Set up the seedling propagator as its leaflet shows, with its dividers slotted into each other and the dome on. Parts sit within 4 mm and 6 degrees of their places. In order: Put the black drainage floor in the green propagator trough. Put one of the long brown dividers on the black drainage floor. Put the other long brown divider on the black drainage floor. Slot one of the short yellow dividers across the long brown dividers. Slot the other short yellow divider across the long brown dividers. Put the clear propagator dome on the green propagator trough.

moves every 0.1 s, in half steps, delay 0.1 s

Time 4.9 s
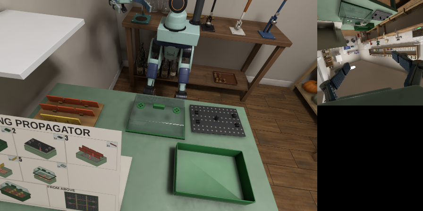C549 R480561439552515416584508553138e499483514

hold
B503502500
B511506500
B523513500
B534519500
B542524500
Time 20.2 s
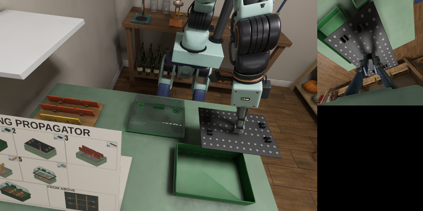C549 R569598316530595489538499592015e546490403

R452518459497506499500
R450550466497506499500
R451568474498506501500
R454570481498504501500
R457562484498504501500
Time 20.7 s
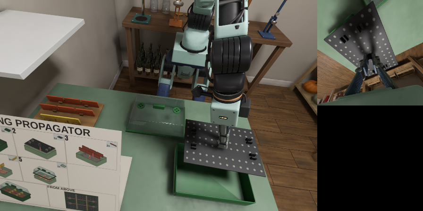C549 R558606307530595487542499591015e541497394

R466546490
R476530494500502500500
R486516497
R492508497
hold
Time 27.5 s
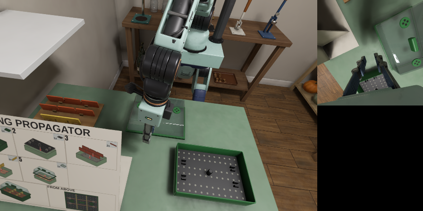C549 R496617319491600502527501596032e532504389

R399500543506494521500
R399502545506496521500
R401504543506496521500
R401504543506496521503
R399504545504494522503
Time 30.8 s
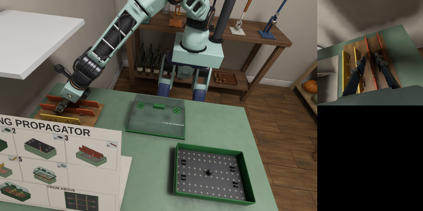C549 R406633359437577507511500599035e512523385

R496512501
hold
hold
hold
R500498500500500500465
hold
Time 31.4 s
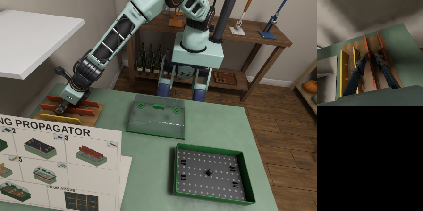C549 R405635359437577507511500599035e511525384

R500500500
hold
hold
hold
hold
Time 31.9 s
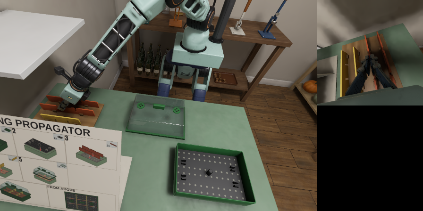C549 R405635359437577507511500599004e511525384

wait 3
R500490500
R504478499
R513466495
R528460489
R546452480
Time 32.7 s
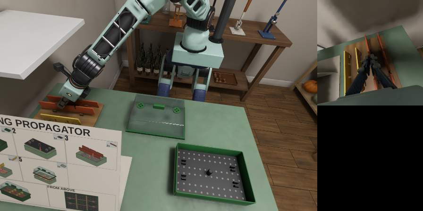C549 R407630359437577507511500599004e512521385

R565446473e551454504
R578446468e558452506
R584450468e560456507
R587454464
R589458464
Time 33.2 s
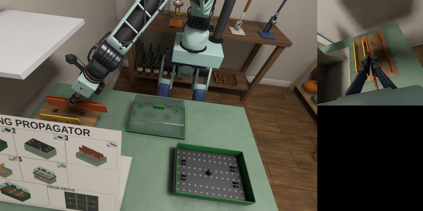C549 R426616351436577506511501599004e527509387

R593462462
R591466465
R594472462
R596478461
R596482461
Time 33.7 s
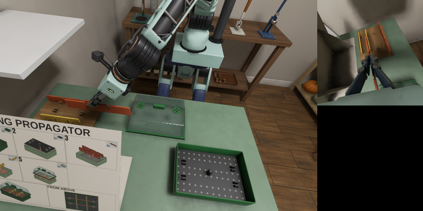C549 R451606341436577507511501599004e543501389

R596486461501500497500e541488506
R596492461e536494503
R598496460e539500500
R600502459e543504494
R596506461e541508491
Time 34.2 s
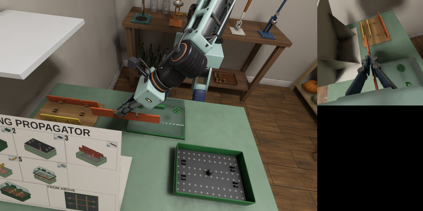C549 R478603330436577507511500599004e556499390

R598510460e541512489
R597512463
R599516462
R594518462
R594522462
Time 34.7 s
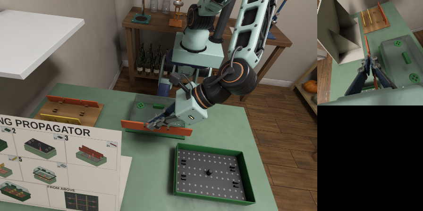C549 R504606320436577507511500599004e567503387

R596522461
R597524463
R593524464
R593526462
R591526463501498497500
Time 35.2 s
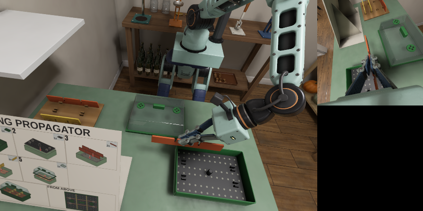C549 R528612310436576507511500599004e578512381

R586524467
R577522471
R558516478
R537510484
R520504490
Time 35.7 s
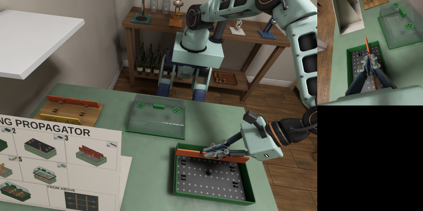C549 R550618301436577507511500599004e586525376

R511502496
R506502498
hold
R500500500
hold
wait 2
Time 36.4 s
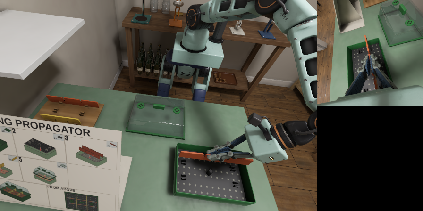C549 R552619300437577507510500599004e587527375

hold
R497494499500502496500
R495490498501502491500
R495492498503502490500
R497498499502500493500
R500506500
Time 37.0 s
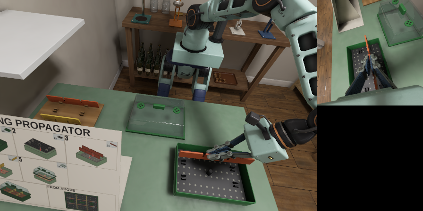C549 R552618300441580509512498599004e584525375

R500510500
R500514500
R500514500
R498514501
R496512500
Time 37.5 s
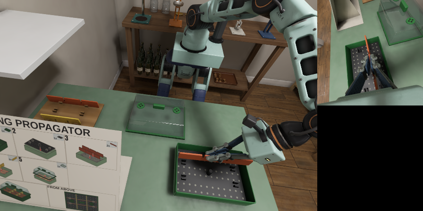C549 R552621300441581508511498599004e584526374

R496512500
R496512501
R498512501
R500514500
R500520500501500504500
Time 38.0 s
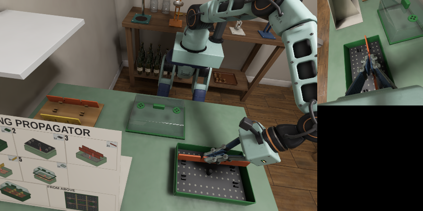C549 R551624300442581508511498599004e584528373

R502524499501500508500
R502524499502500510500
R502520499501500508500
R502520499500500506500
R502518499
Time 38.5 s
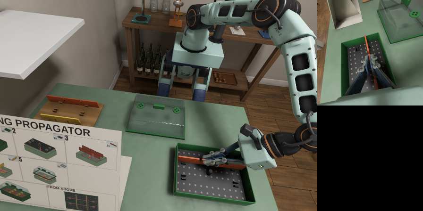C549 R552630300436576509512498599004e587534372

R502514499
R500512500
hold
hold
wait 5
R500502500500500500510
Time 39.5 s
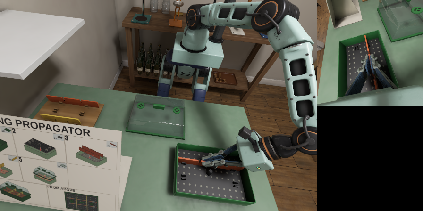C549 R552633300435576509511498599004e588537371

R500502500500500500509
hold
hold
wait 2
R500484500e491490499
R498470501
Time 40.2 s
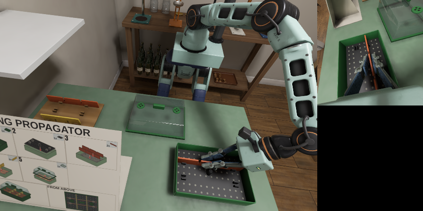C549 R552633300435576509511498599015e588537371

R490460506
R477458513
R454462524
R432470535
R416474543499500498500
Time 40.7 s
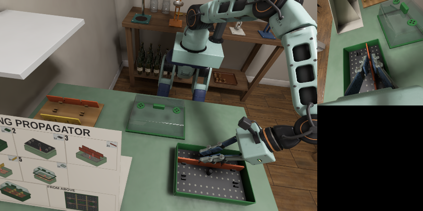C549 R546623303435576509511498599015e585527374

R407478549
R404482550499502498500
R404486550499502498504
R404488550
R402490551500500500506
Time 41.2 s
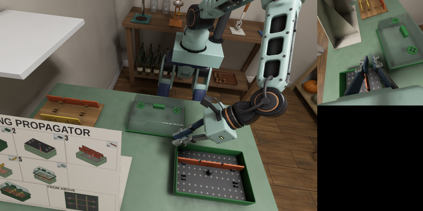C549 R522618316437577508512499599016e576512381

R404490550500500500500
R404492550499500498503
R403496548e452476514
R401498549500500500503
R401498549
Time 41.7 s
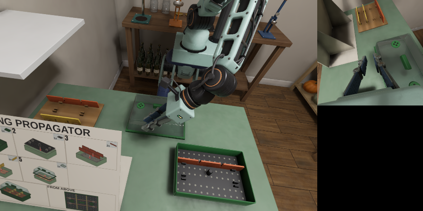C549 R495616329438578508511499599025e565503386

R404500550499500498500
R404502550499500498503
R402502551499502498505
R401504549
R402506551
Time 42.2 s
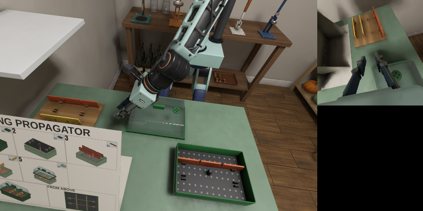C549 R469616343440579508512499599033e552501388

R404506550
R400506551
R401508549497498499500e433506515
R402510551e428508519
R405508549e430510518
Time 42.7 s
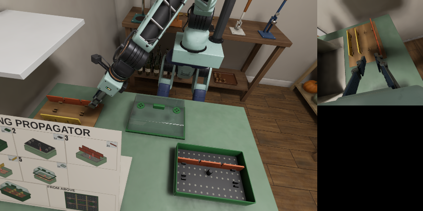C549 R442618356441580508512499599033e536502390

R409508548500500500500e434514517
R412508545
R423510540
R441506531498500501500
R461504521
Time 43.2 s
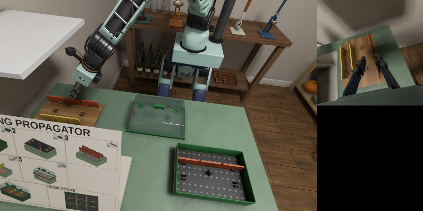C549 R418621369441581508512499599033e518506395

R479502512
R487502505500500500500
R494500500
hold
hold
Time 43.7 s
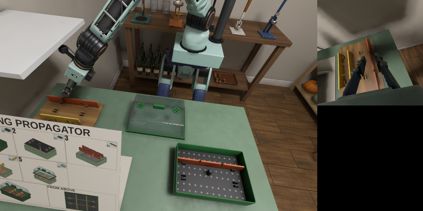C549 R411622372442581507512500599033e513508397

hold
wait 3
R494514500
R489528500
R485538501
R485538501500498500500
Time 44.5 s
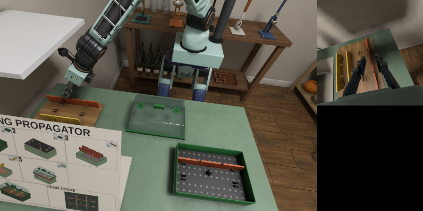C549 R410625372442581507512500599033e512510395

R485534501
R487532501
R491526499
R494516500
R496508501
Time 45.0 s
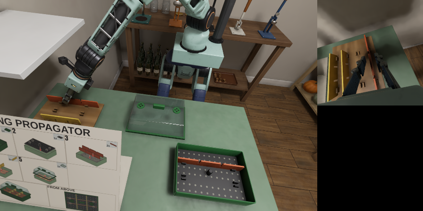C549 R407634372442581507511500599033e508517392

hold
R500500500
hold
R500500500500500500467
R500500500
hold
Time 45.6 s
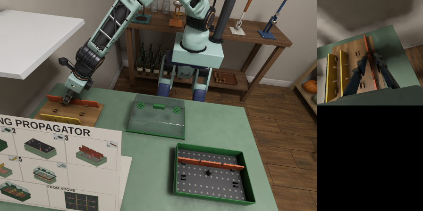C549 R407635372442581507511500599025e507518392

hold
hold
hold
hold
hold
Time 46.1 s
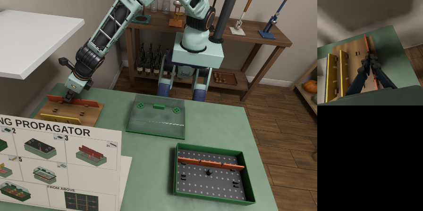C549 R407635372442581507511500599004e507518392

R500490500
R502478499
R512468493
R525462486
R542454471
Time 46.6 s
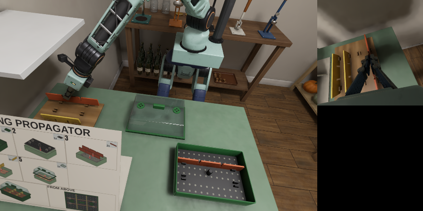C549 R408630372442581507511500599004e509515393

R558448461
R569450456e552460501
R576452452
R577454449
R582458447
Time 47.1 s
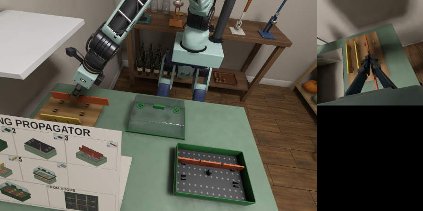C549 R425616360441581506511500599004e522505394

R582462447
R583466449499500498500
R585470448
R585474448
R586480445
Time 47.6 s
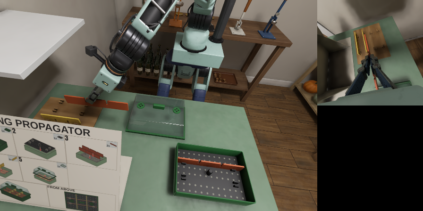C549 R448607346441581506511500599004e537498394

R588482445e535496497
R589488447
R591492448
R589496448501500497500
R591500446
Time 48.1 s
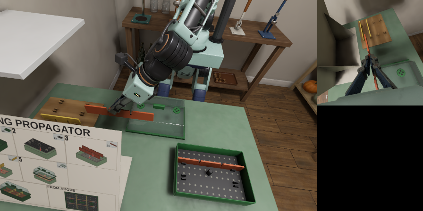C549 R472603332441581506511500599004e548497392

R589504447
R591508448
R589512448
R589512448
R588514449
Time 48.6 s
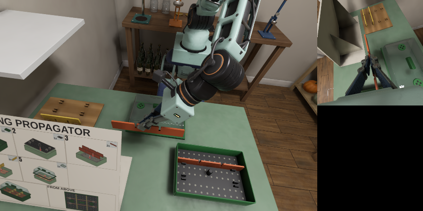C549 R497604317442581507511500599004e558502387

R590518450
R591520448
R589522448500500500500
R588522449
R586524450
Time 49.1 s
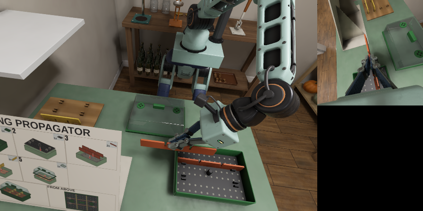C549 R521609304441581507512500599004e568512379

R588524451
R583524453
R575522456
R567520462499500498500
R551516472
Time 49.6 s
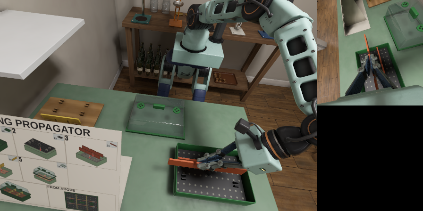C549 R543616291441581507512500599004e576530370

R533510481
R519506488
R510504494
hold
hold
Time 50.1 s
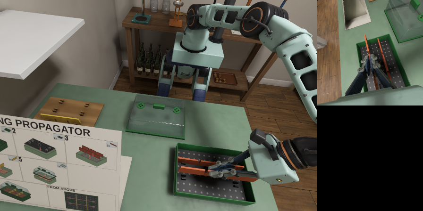C549 R550618287442581507512500599004e579540367

hold
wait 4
R499498498502500495500
R499496496505498490500
R497498497503500490500
R499500498502500493500
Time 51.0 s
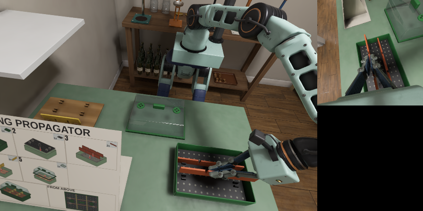C549 R550618287444582508512499599004e577540366

R500506500
R500512500
R500516500
R499514498
R497512499
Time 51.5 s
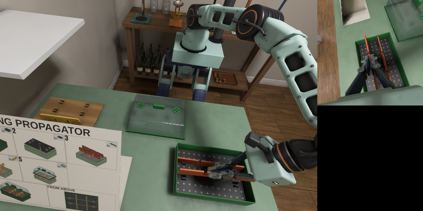C549 R550620287447585509511497599004e576541366

R496512500
R496512501
R498512501
R500512500
R500516500
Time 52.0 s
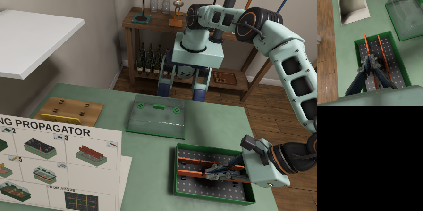C549 R549623287447585509511497599004e576542365

R502518499500500504500
R503522501501500508500
R504522500502500510500
R504522499501500508500
R504520499500500506500
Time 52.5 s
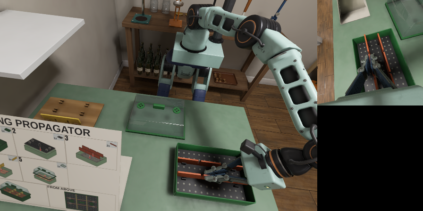C549 R550628287443582509512497599004e578548364

R502516499
R500514500
R500512500
hold
hold
